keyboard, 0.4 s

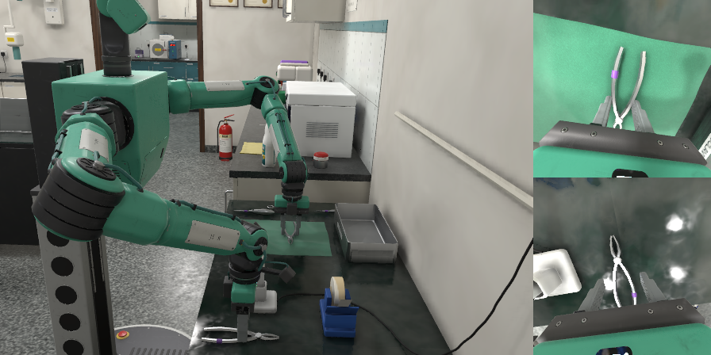R -34 624 820, -1 100 0, -3 0 -100, 65. L 95 646 1346, -1 100 0, 100 1 -3, 37. Base. Camera 1421, 1 32 95, 100 -3 0

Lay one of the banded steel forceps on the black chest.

R> f9 L> z15
